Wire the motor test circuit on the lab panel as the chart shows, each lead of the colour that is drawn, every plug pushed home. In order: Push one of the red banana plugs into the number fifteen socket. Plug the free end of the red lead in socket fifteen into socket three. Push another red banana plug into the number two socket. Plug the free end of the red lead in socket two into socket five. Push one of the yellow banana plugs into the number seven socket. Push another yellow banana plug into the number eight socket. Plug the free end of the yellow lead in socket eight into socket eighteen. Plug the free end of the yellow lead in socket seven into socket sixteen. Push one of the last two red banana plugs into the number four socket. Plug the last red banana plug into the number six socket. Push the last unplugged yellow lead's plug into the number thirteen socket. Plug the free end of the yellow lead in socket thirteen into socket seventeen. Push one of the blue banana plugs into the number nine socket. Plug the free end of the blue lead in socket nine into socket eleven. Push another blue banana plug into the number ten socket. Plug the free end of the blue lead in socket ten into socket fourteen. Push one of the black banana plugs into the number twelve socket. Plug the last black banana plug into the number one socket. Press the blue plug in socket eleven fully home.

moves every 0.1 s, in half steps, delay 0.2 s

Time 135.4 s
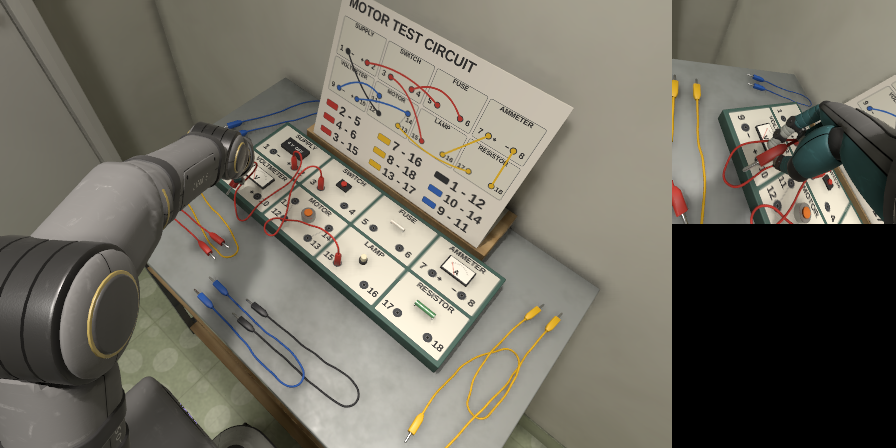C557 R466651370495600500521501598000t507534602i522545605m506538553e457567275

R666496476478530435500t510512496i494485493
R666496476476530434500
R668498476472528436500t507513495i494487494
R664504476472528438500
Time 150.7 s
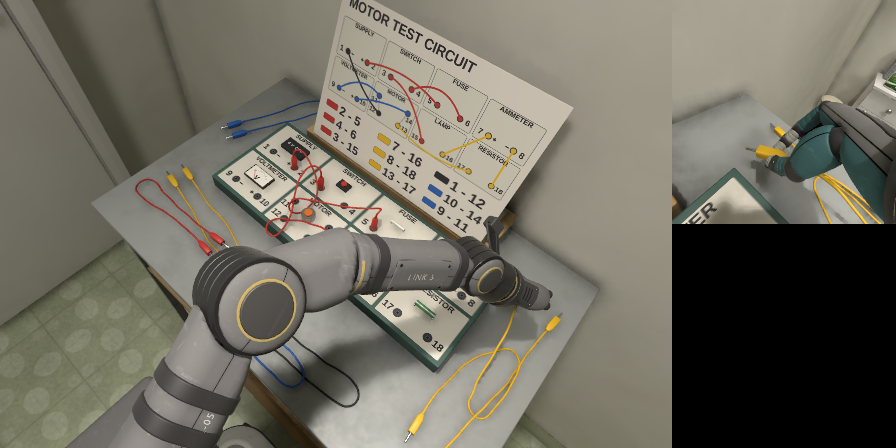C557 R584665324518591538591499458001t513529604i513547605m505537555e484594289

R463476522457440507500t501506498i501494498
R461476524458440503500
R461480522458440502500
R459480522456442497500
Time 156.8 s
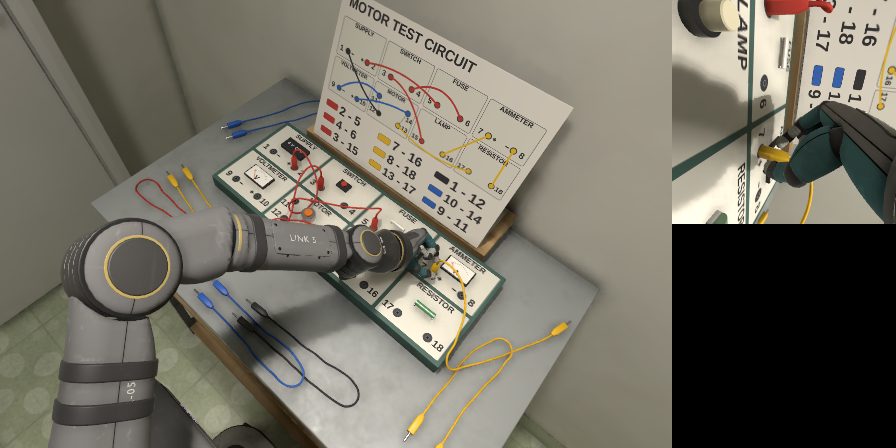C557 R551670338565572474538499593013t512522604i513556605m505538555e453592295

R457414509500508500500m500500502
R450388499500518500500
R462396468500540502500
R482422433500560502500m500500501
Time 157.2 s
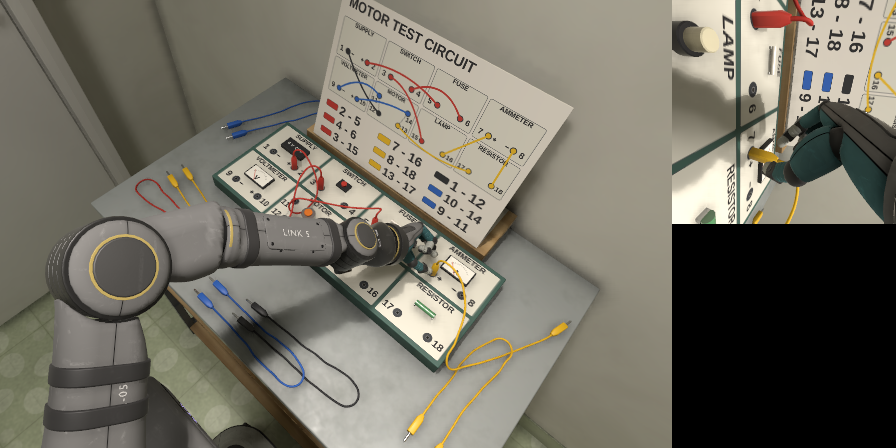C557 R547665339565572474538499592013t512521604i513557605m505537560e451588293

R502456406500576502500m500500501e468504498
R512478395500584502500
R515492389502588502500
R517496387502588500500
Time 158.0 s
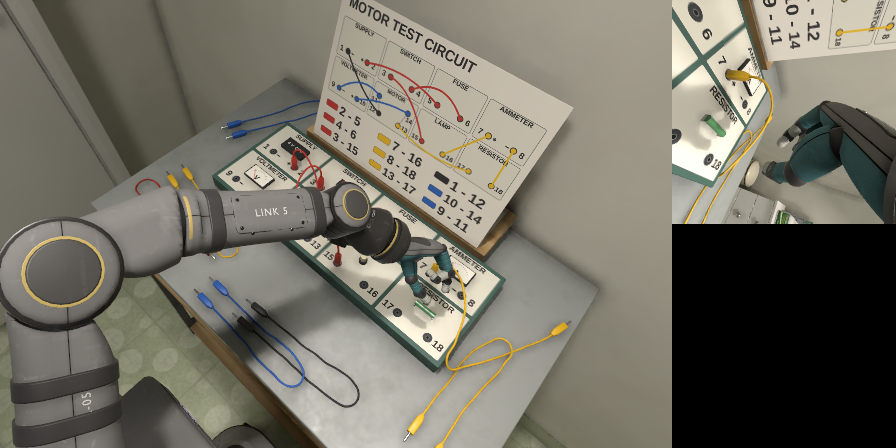C557 R544650314532573440588499547013t512522604i513557605m506537562e445585290

R519500381500588502500
R519506383502588500500
R519526383500586500500
R517554385502584500500
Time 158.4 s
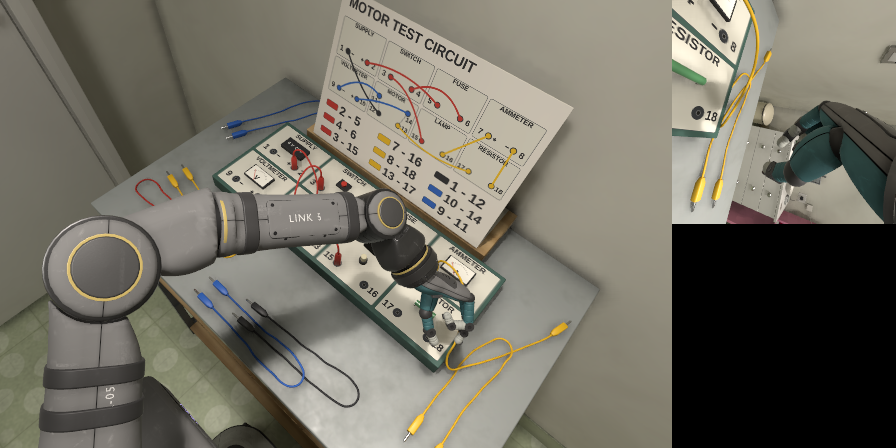C557 R546650297502574433600500502013t512521604i513557605m506537562e452589293

R516592393500578500500
R514618403500570500500
R511620419500556500500
R508604436502544500500
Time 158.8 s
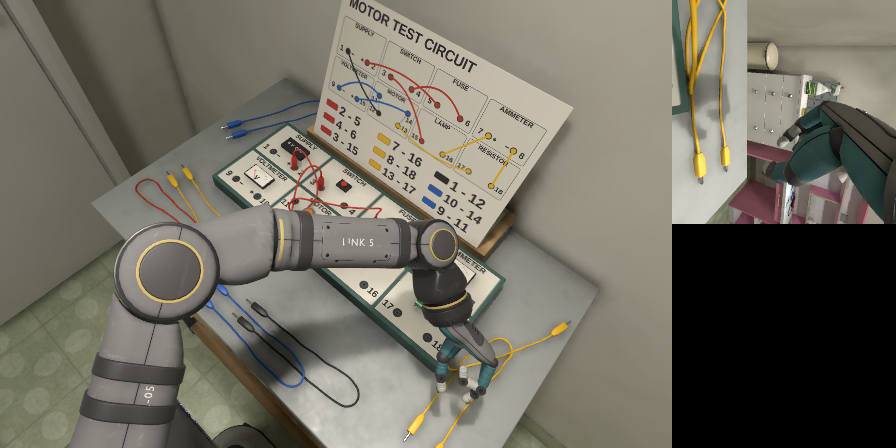C557 R548656280473574439591500459013t512521604i513557605m506537562e465595295

R504568458502528500500
R503538478
hold
hold
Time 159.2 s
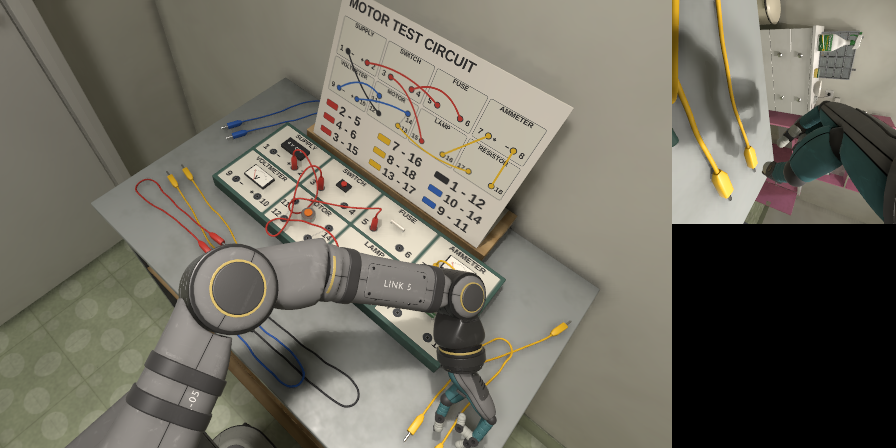C557 R549673269457574448577500436013t512521604i513557605m506537562e477605295

hold
hold
R496506496e494508504
R492514492
R489524487
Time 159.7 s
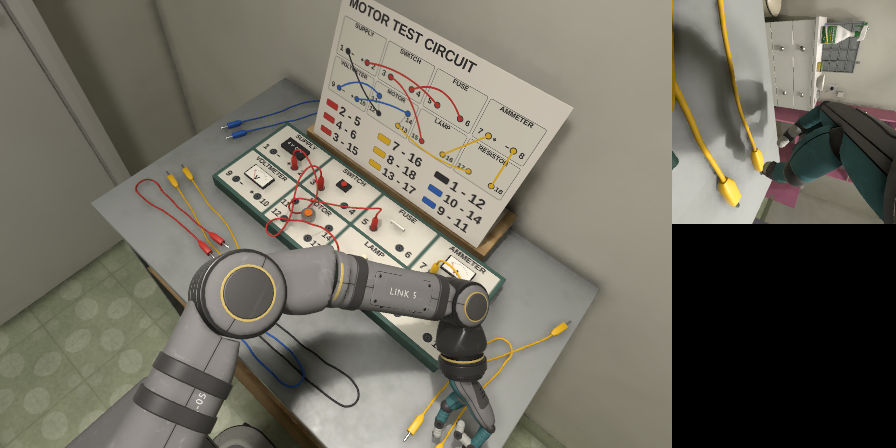C557 R549675268456574450575500434013t512521604i513557605m506537562e478606295

R485530485t500503500i500498500
R485530483t500505500i500495500
R487526485
R493518490t500505500i500495500
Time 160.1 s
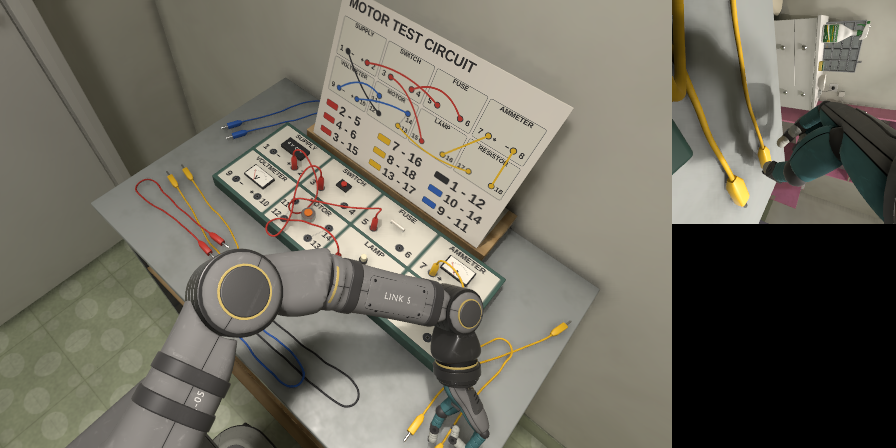C557 R548678266456574450576500434011t512523604i513557605m506537562e477608296

Rt500504500i500495500
Rt500504500i500495500
Rt500504500i500495500
Rt501503499i501496499
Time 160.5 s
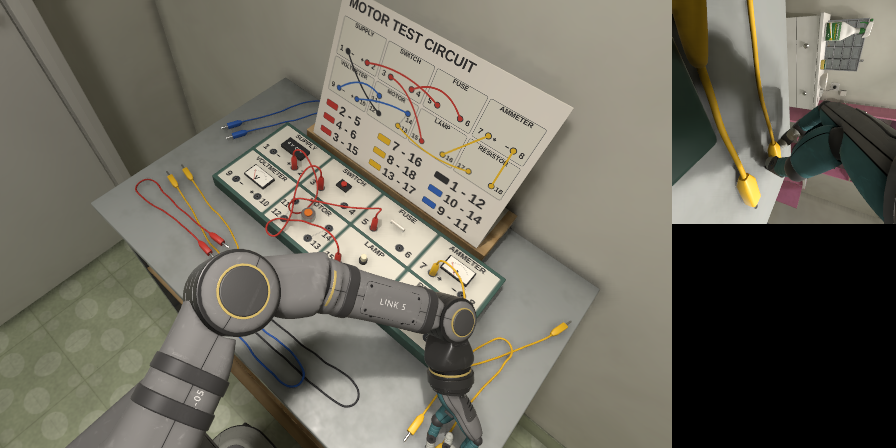C557 R546681265456574450576500434003t512528605i513551606m506537562e476609296

R500498500t501510497i502490496m500500498
R500478502t502516494i503484493m500500497
R502450508504498496500t502517493i503483492
R507414524515496487500t501512496i501489496m500500497
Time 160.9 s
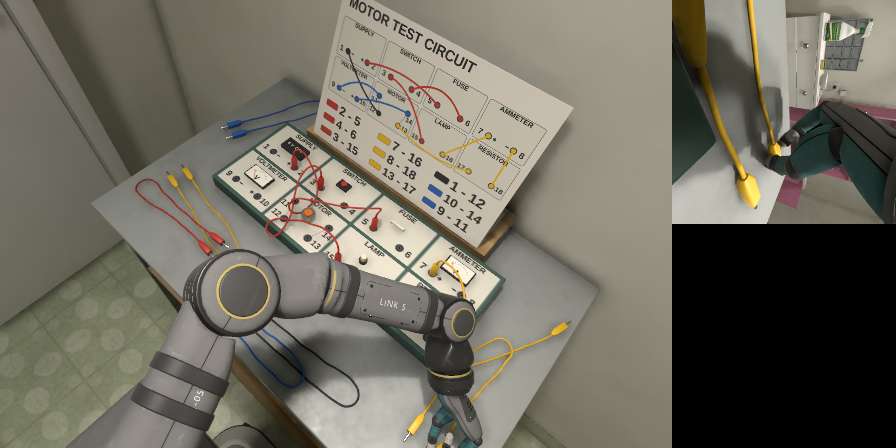C557 R546681265456574450576500434001t513529604i513549605m506537561e476609296

R511390545527492476500t501507498i501494498m500500497
R516386563540490468500
R520396575548488463500t501509497i502492497m500500497
R521410581553486459500t500508497i501492497
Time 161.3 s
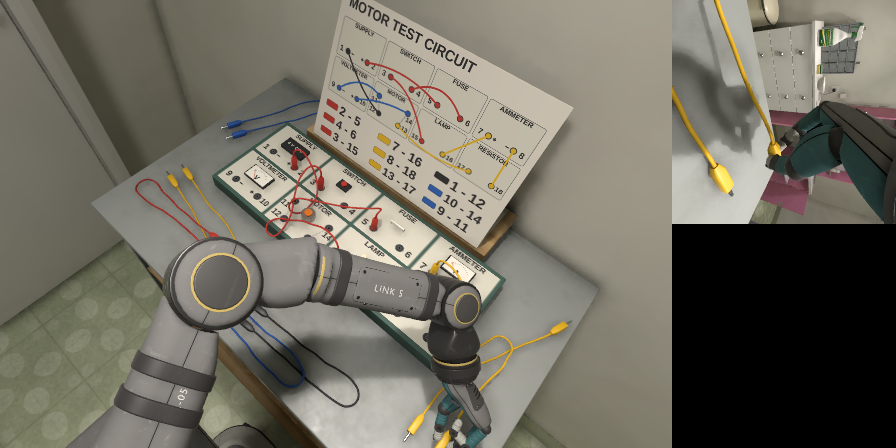C557 R547669269463581455577500436001t513529604i513549605m506537558e472601296

R523422586555486459500t501507498i501493498m500500498
R523434586557486459500m500500498e443440475
R523446586557486459500
R523462584558486461500
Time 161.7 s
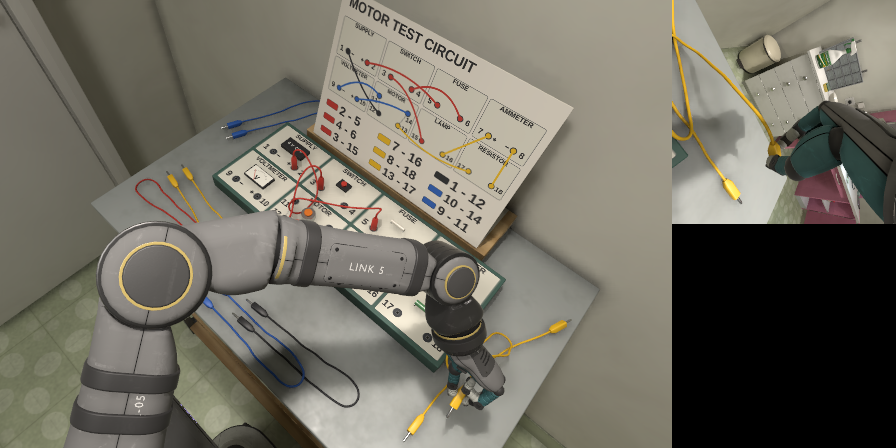C557 R551656282484596477582500442001t513529604i513549605m506537555e463588292

R523476584558486461500
R523490584560486464500t501508497i501492497m500501499
R525496584560486464500t501510497i502490497
R525500586562486466500t501511496i502489496
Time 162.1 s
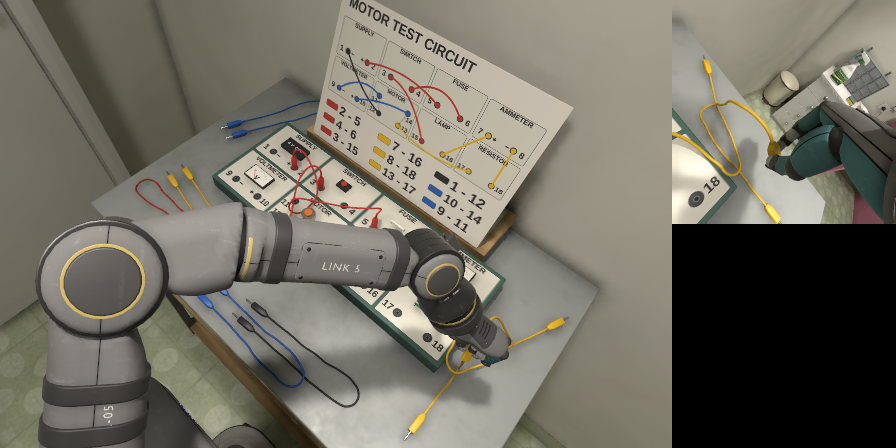C557 R555650296504600507586500448002t513529604i513549605m506537554e457580288

R527502584562486466500t501513495i502487495
R527504584564486468500t501515495i502486494
R525510582562486470500t502516494i503484493
R524532574558488471500
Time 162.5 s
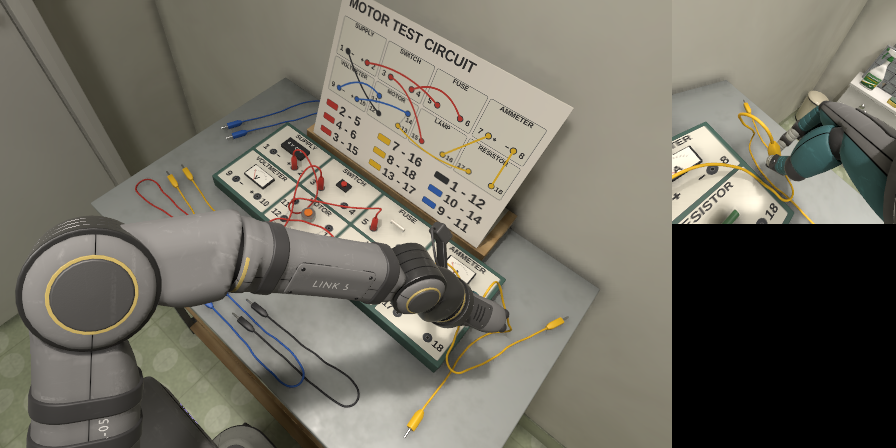C557 R559650310519590539589500455001t513530604i513549605m506538553e457575284

R520554565550490475500
R515570547537492482500
R508574531
R501558514
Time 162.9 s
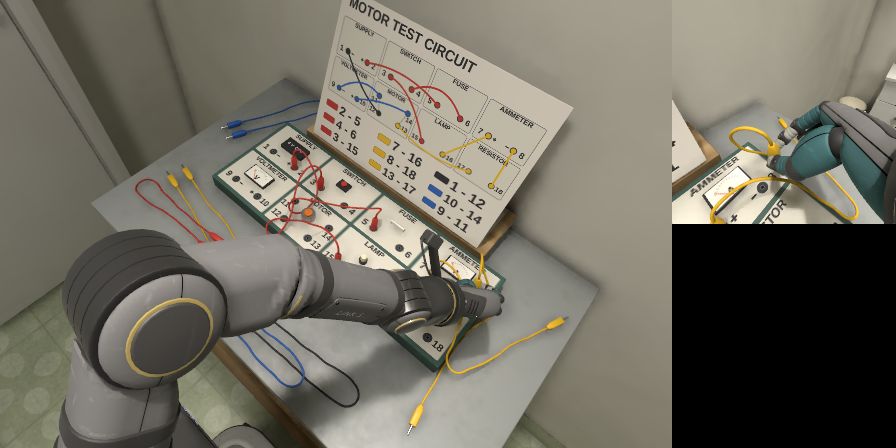C557 R563655322528572563592499460001t512530604i516548605m506538553e470571277

R500536504
Rt503511497i499489496
Rt502506499i498493498
Rt502507498
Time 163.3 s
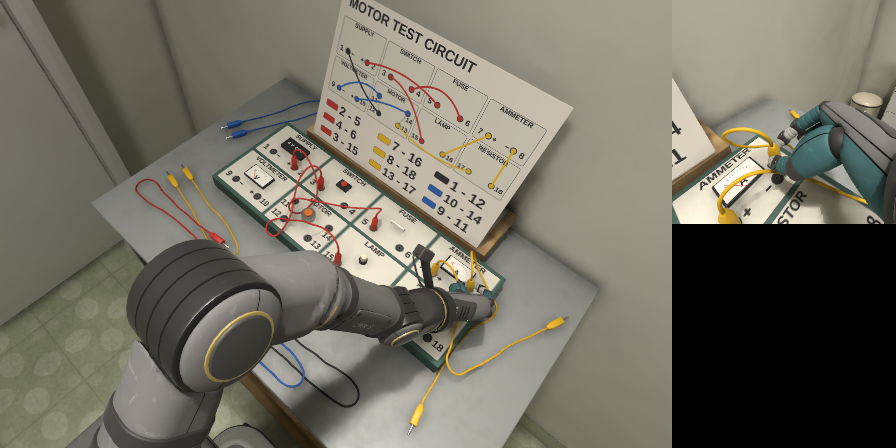C557 R563663325529567569593500462000t511530604i517548605m506538553e479575278

hold
Ri501492497
hold
R498502500502500502500
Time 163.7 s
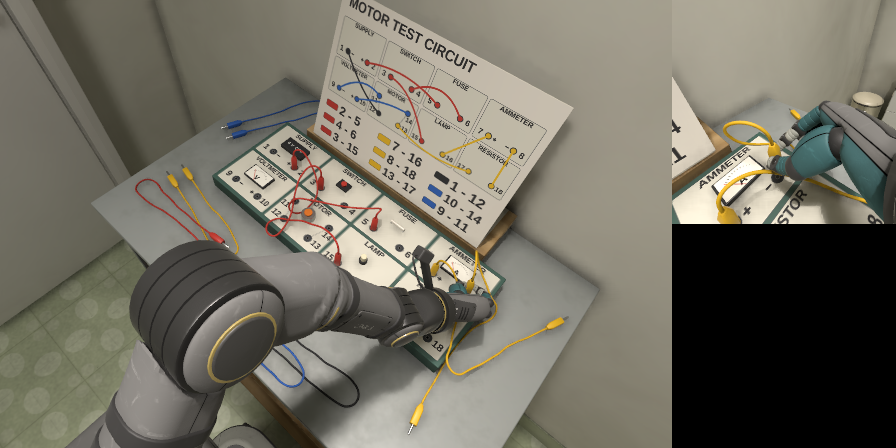C557 R563664325528567569593500462002t511529604i514549606m506538553e480575278

R496508502504500506500
R494512504506500508500
R496514504
R498512502
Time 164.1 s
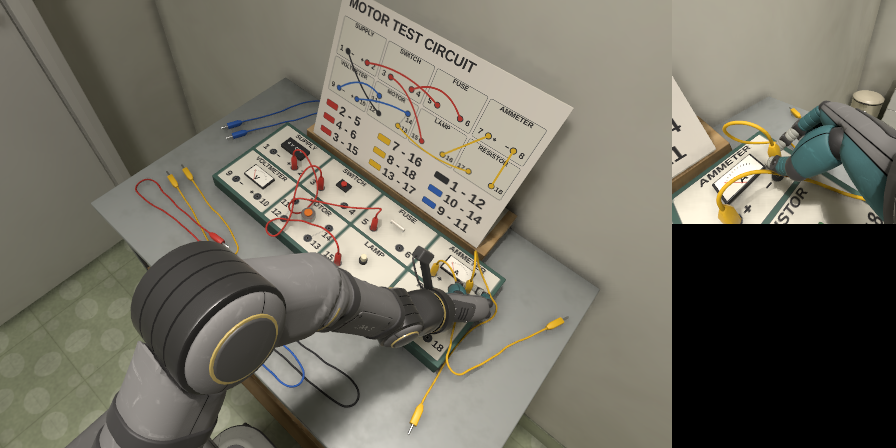C557 R563664325527566570593501462002t511529604i514549605m506538553e480575278

R500510500502500502500
R502510498502500504500
R504510498504500506500
R504510498506500508500
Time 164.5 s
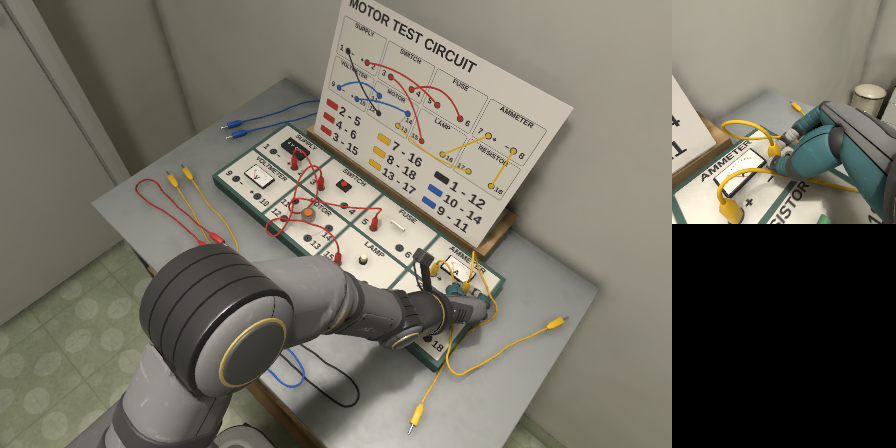C557 R562666325526566571593504462002t511529604i514549605m506538553e481576277

R504510496507500510500
hold
R502506498504500506500t502510497i501491497
Rt502511497i501489497
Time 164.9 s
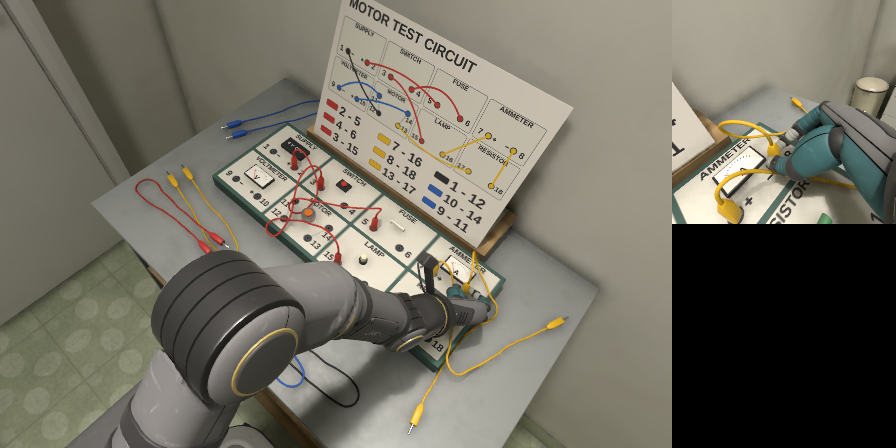C557 R563668325523565572592509462002t512529604i514549605m506538553e484576276

Rt502513496i501488496
R500504500t502515495i502486495
Rt503517494i503484493
Rt503518493i503483492
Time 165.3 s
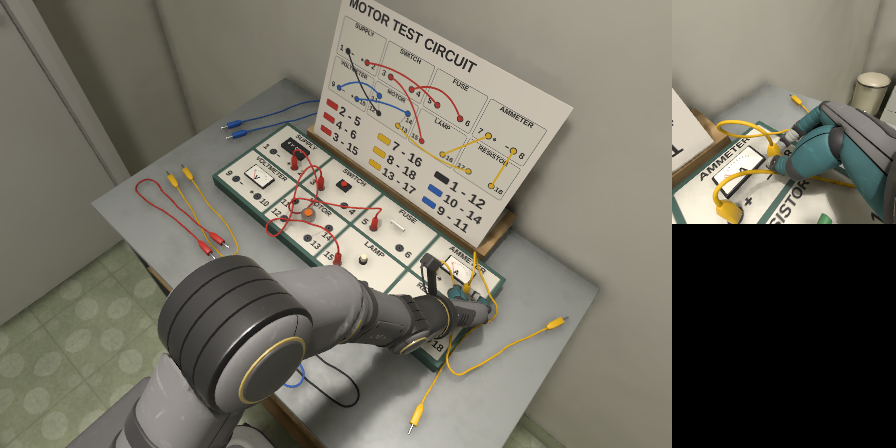C557 R563668325522565573592511462002t512529604i513548605m506538553e485576275

Rt505527488i505474487
R502504500t506534481i506468480
R502508500t506535480i507468479
R500514500i507468479
